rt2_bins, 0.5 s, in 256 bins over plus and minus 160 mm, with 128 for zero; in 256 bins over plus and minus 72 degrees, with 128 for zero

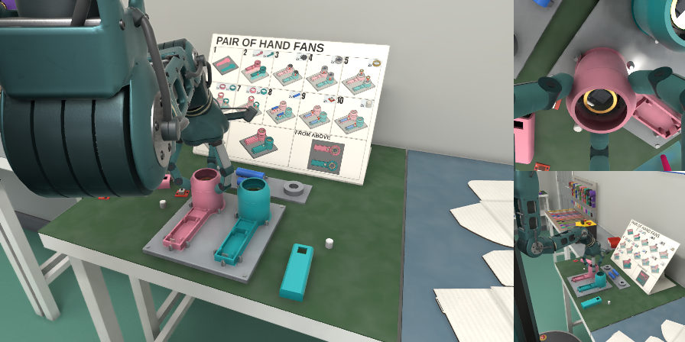R 294 206 68, 3 1 -100, -83 -56 -3, 52, tips 0 -33 150, 31 18 151, -29 17 151. Base. Camera -22 -266 422, 59 62 -51, 72 -69 0

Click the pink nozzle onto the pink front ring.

0 128 128 137 128 128 128 156 128 102 140 160 146 147 96 147 147 128 128 128
